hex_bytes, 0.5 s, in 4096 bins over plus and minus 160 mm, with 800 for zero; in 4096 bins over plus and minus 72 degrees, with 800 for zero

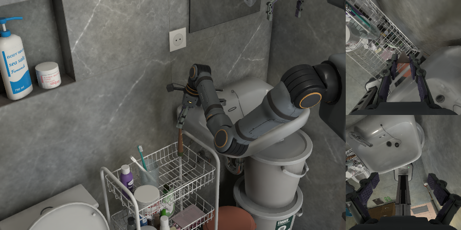R 414 558 1578, 0 100 0, 97 0 23, 106. L 3 904 1396, -34 94 4, 12 0 99, 27. Camera 1874, -2 53 85, 100 3 0

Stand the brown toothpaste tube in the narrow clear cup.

7FB8027FD800800800001BD841A6598CD80B5DDC36
